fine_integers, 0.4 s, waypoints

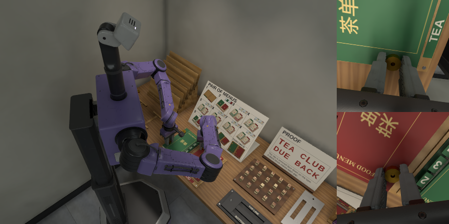R 464 -14 51, 0 1 -100, -94 34 0, 24. L 281 76 51, 0 0 -100, -90 -43 0, 24. Base. Camera 67 -757 1177, 17 68 -72, 97 -24 0
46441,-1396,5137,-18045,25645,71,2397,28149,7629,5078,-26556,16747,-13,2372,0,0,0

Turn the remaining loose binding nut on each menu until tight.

46384,-1413,5027,-19045,24946,120,1558,28137,7599,5084,-27192,15694,-8,1598,-4,-11,-2
